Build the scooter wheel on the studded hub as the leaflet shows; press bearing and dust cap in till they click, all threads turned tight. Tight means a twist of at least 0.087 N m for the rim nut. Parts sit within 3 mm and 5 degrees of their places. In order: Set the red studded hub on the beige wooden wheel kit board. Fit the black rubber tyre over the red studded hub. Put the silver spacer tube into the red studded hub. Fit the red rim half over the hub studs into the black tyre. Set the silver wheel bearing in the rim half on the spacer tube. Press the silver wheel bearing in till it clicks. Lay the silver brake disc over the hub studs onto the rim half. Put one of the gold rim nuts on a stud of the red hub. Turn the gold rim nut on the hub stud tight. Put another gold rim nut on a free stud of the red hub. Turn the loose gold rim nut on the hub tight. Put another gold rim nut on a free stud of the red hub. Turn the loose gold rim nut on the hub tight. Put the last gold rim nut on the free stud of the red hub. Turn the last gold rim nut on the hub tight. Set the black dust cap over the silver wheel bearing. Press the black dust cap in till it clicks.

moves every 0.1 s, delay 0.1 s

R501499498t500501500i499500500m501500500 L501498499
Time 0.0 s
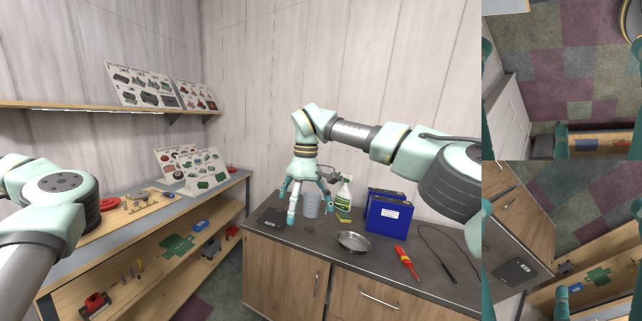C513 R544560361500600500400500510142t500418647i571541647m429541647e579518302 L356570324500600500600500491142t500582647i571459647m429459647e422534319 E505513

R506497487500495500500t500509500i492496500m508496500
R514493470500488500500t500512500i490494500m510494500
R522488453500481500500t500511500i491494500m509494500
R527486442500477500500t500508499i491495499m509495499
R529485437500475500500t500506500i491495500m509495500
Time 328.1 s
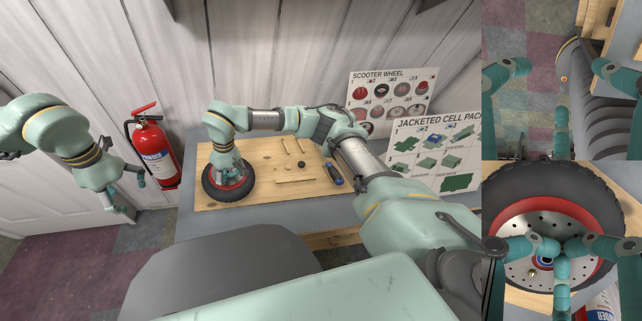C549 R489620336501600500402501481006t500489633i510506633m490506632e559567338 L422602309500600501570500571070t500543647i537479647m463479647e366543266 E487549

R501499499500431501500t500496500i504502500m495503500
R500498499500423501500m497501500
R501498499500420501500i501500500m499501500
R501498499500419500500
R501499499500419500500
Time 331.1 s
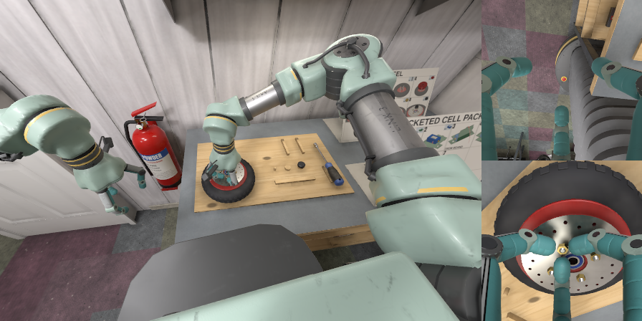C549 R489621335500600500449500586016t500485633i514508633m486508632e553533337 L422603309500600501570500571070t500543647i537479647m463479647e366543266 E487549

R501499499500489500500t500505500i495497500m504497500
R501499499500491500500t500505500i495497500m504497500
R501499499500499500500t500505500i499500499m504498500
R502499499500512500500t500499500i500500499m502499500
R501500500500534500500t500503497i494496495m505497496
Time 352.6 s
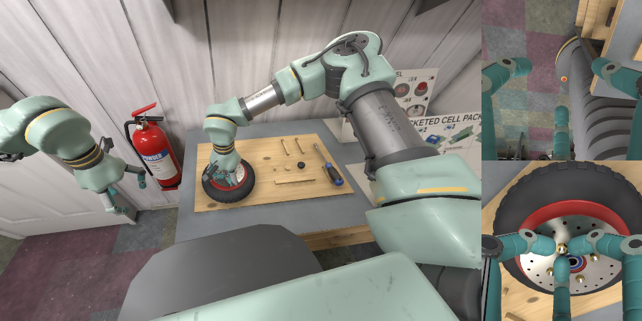C549 R489622336500600500447500585010t500487632i512507632m488507633e553532337 L422603309500600501570500571070t500543647i537479647m463479647e366543266 E487549

R501498499500491500500t500504500i496498500m504497500
R501498499500499500500t500504500i496498500m505498500
R501498499500511500500t500504500i496498500m505498500
R501499499500533500500t500503497i495497496m506497495
R501500499500553500500t500511490i485491486m515491485
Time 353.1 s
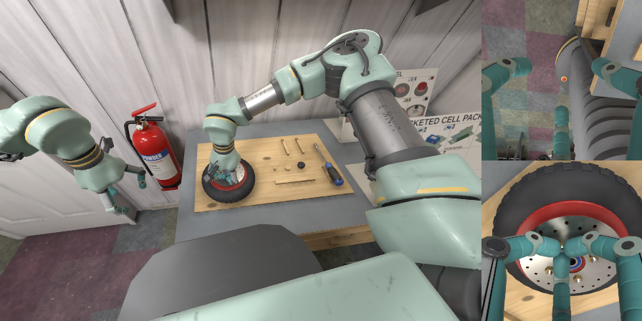C549 R489621336500600500446500584004t500490634i509506634m491505634e552531337 L422603309500600501570500571070t500543647i537479647m463479647e366543266 E487549

R501500499500569500500t500518484i477487475m523487474
R501499499500576500500t500519483i476486473m525487472
R501499499500579500500
R501499499501580500500i476485473
R501499499501581500500
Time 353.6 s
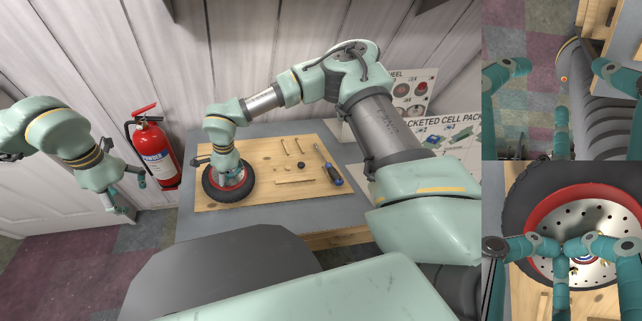C549 R489621335501600500539500592004t500490633i509506633m491504633e554536338 L422603309500600501570500571070t500543647i537479647m463479647e366543266 E487549

R501499499501581500500e508520503
R501499499501580501500
R501499499500580501500
R501499499500580500500
R501499499500581500500
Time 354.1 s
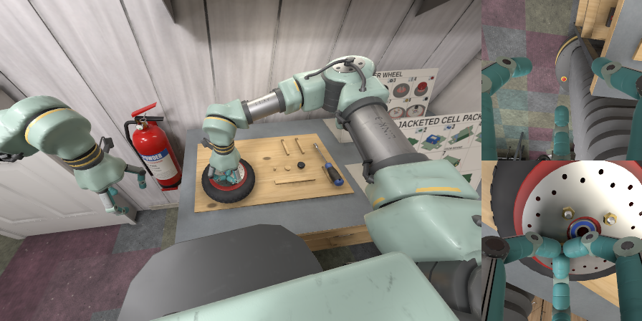C549 R489622335500600500597500524004t500490633i509506633m491504633e556541338 L422603309500600501570500571070t500543647i537479647m463479647e366543266 E487549

R501499499500581500500
R501499499501581500500
R501499499501580500500
R501499499500580500500
R502499499500580500500
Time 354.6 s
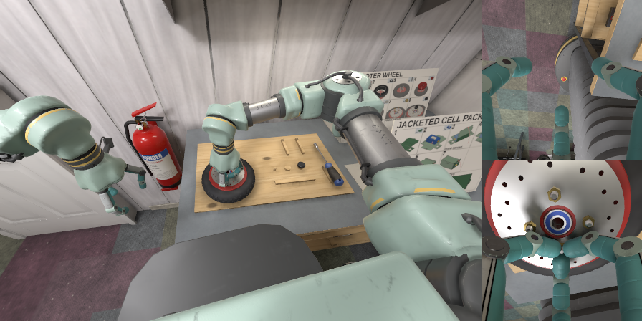C549 R489622335500600500570500429004t500490633i509506633m491504633e558548339 L422603309500600501570500571070t500543647i537479647m463479647e366543266 E487549

R502499499500581500500
R502499499500581500500
R502499499500581500500
R502499499500581500500
R502499499500577500500
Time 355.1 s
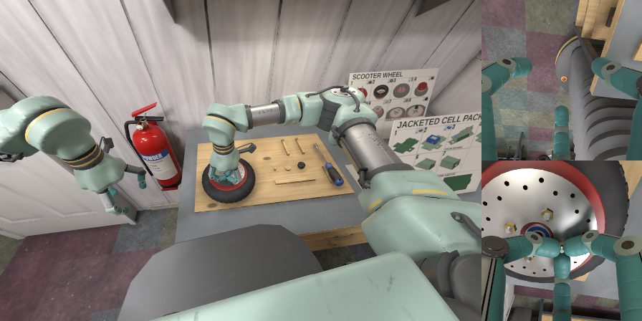C549 R489621335500600500465500406005t500490633i511504633m492506633e559558339 L422603309500600500570500571070t500543647i537479647m463479647e366543266 E487549

R502499499500558500500
Ri473488471m523483472
R502499499500516500500
hold
Ri472490472m521480473
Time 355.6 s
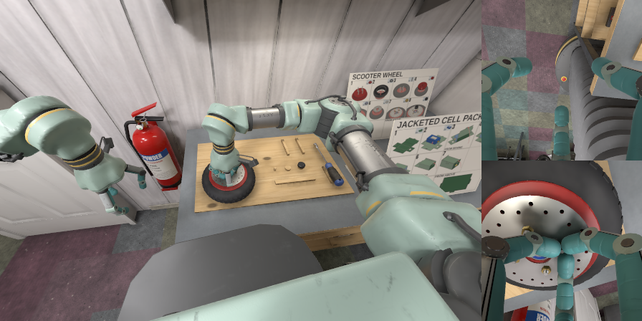C549 R489622336500600500424500435005t500490633i512502633m494509633e559562338 L422603309500600501570500571070t500543647i537479647m463479647e366543266 E487549

hold
Rt500515487i477492479m517484480
Rt500505496i491497494m507494494
Rt500499500i501500500m500501500
Rt500498500i502501500m498501500
Rt500496500i504502500m497502500
Rt500495500i505503500m496502500
Rt500492500i505505500m493502500
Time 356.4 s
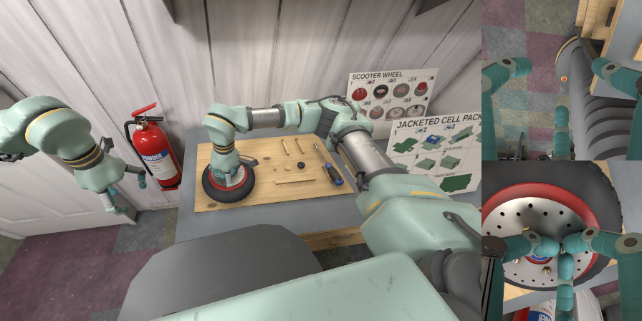C549 R489622336500600500424500436010t500488633i514503633m492510633e559562338 L422603309500600501570500571070t500543647i537479647m463479647e366543266 E487549

Rt500493500i502505500m493500500
Rt500494500
Rt500497500m497499500
R501499499
Ri500501500
R501498499t500500501
R501491499
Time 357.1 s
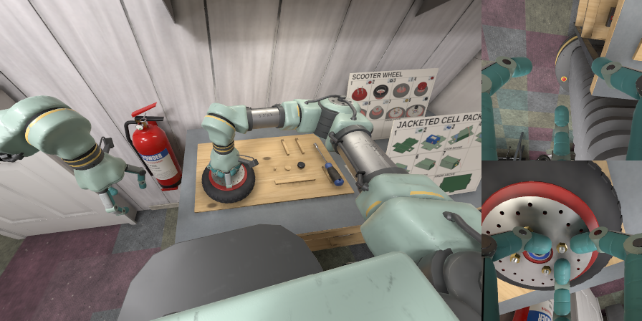C549 R489621336500600500424500435022t500480632i516509633m484510633e559562338 L422603309500600501570500571070t500543647i537479647m463479647e366543266 E487549

R501484499
R501477499t500501500
R501475499
R502480499t500501500
Rt500501500
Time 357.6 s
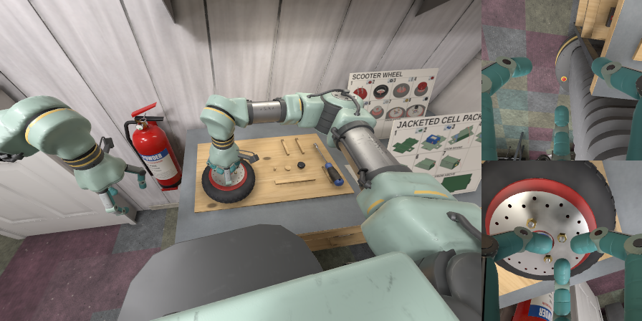C549 R489615335500600500424500435022t500481633i516509633m484510633e559557339 L422603309500600501570500571070t500543647i537479647m463479647e366543266 E487549

hold
R501497499
hold
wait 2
R517495507t500496500i503502499m497502499
R533492517t500490500i509505499m491505499
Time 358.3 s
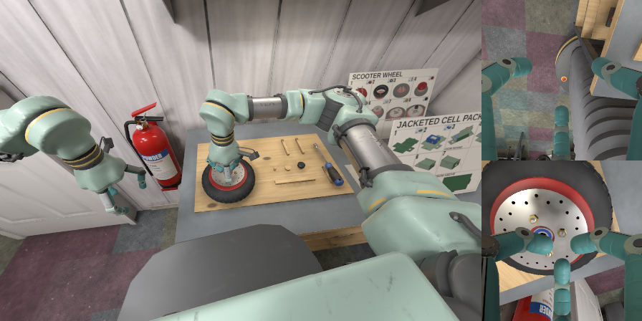C549 R489614335500600500424500435021t500481633i516509633m484510633e559556339 L422603309500600501570500571070t500543647i537479647m463479647e366543266 E487549

R551492527i508505500
R562494532m494503500
R567497533
R569498532t500499500
R570499529
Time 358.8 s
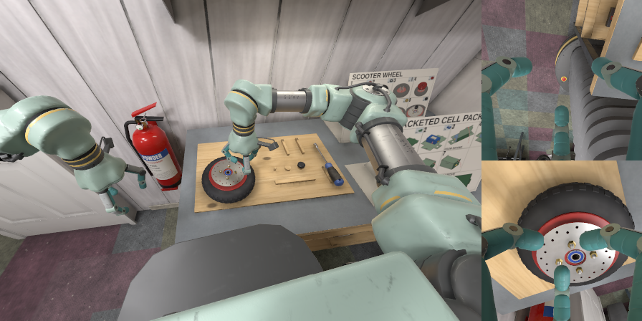C549 R505612344500600500424500435041t500472633i524514633m475514632e575554336 L422603309500600501570500571070t500543647i537479647m463479647e366543266 E487549

R572499526
R573499523
R574499519
R575499516
R575499513
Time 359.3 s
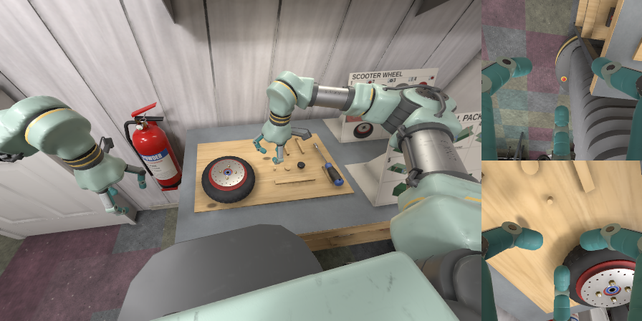C549 R532612355500600500424500435041t500471633i525514633m475514632e597552328 L422603309500600501570500571070t500543647i537479647m463479647e366543266 E487549

R573500511
R568504509
R554515506
R537526503
R521525501
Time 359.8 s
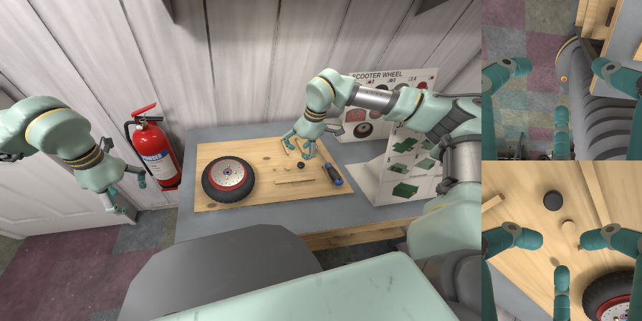C549 R558613359500600500424500435041t500471633i525514633m475514632e613551316 L422603309500600501570500571070t500543647i537479647m463479647e366543266 E487549

R509517500
hold
hold
hold
hold
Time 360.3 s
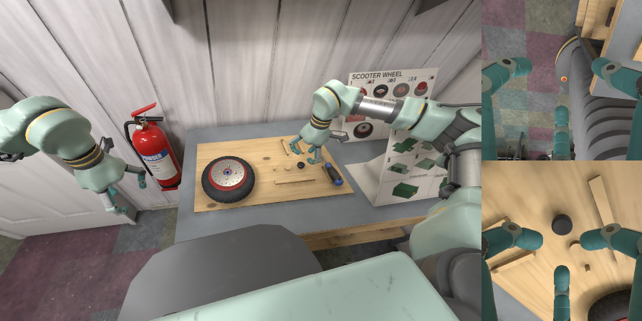C549 R563620360500600500424500435041t500471633i525514633m475514632e616554313 L422603309500600500570500571070t500543647i537479647m463479647e366543266 E487549

hold
hold
R498498499
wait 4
R499508499
R499517499
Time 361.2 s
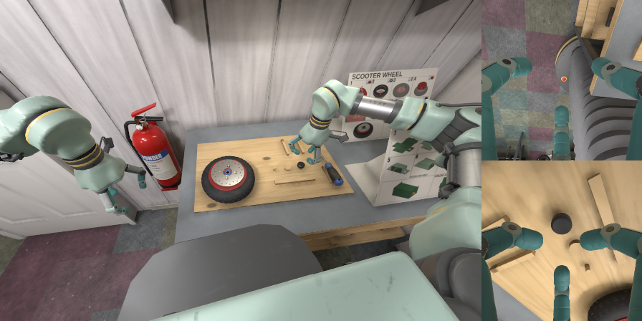C549 R563620360500600500424500435041t500471633i525514633m475514632e616554314 L422603309500600500570500571070t500543647i537479647m463479647e366543266 E487549

R499525500
R499527500
R499527500
R498525499
R499521499
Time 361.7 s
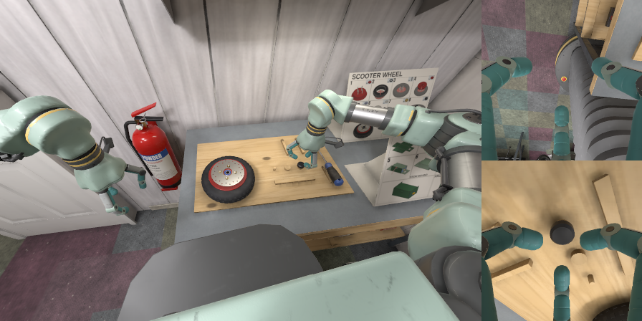C549 R562628360500600500424500435041t500471633i525514633m475514632e615558314 L422603309500600500570500571070t500543647i537479647m463479647e366543266 E487549

R499516499
R500510499
hold
hold
hold
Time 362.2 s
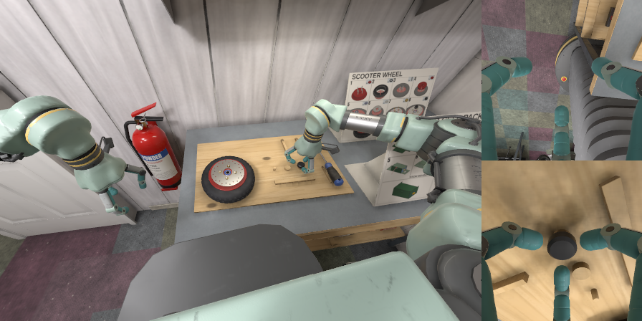C549 R562634360500600500424500435041t500471633i525514633m475514632e614562315 L422603309500600500570500571070t500543647i537479647m463479647e366543266 E487549

hold
Rt500505500i496498500m503498500
Rt500506500i496497500m504498500
Ri496497500m504498500
Rt500503500i496497500m504498500
Rt500502500i495498500m504498500
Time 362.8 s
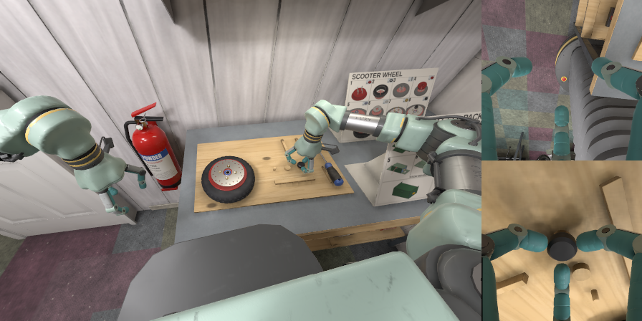C549 R562635360500600500424500435032t500476633i521512633m478513632e614562315 L422603309500600500570500571070t500543647i537479647m463479647e366543266 E487549

Rt500503500i495498500m504497500
Rt500498500i500500499m504497501
Ri501500499m504497500
Rt500500499i498498499m500500499
Rt500504499i495497498m502499498
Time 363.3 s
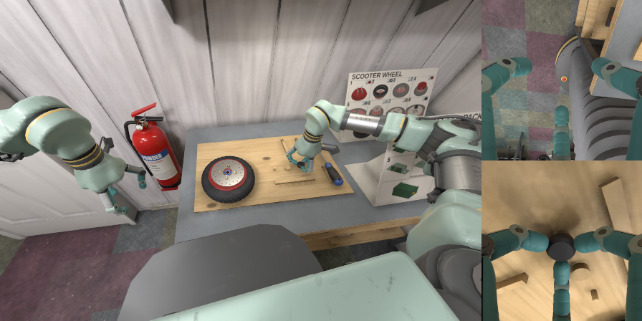C549 R562634360500600500424500435028t500476633i519511633m483509633e614562315 L422603309500600501570500571070t500543647i537479647m463479647e366543266 E487549

hold
hold
Rt500502499
Rm503499499
hold
hold
Ri496497498
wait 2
R500494499
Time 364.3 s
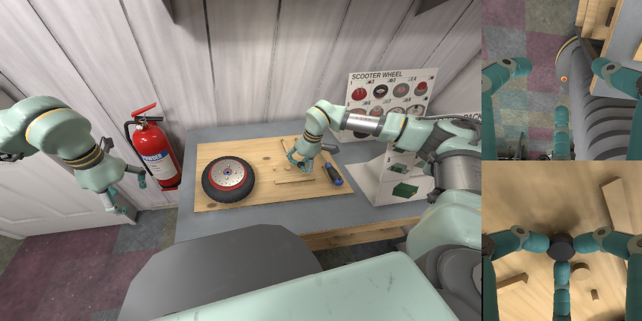C549 R562634360500600500424500435025t500478633i518511633m484509632e614562315 L422603309500600500570500571070t500543647i537479647m463479647e366543266 E487549

R500487499t500503499i495497498
R500473499
R500460499501501500500m503498498
R499448499501504500500t500503498i496497498
R496442498500507500500m504498498
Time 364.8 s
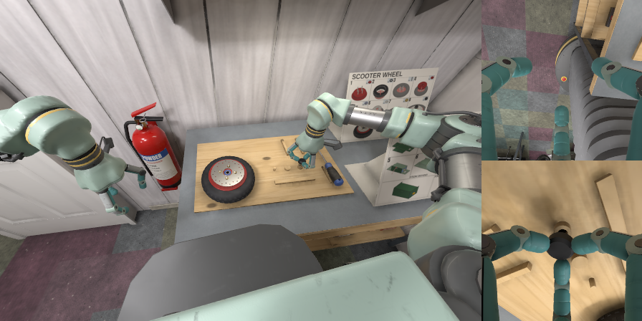C549 R562627360500600500423500436024t500478633i517510633m484509632e615559314 L422603309500600500570500571070t500543647i537479647m463479647e366543266 E487549

R486446497500510500500
R473456496500511500500
R454471495500512500500
R439484495500512500500
R428492494500512500500
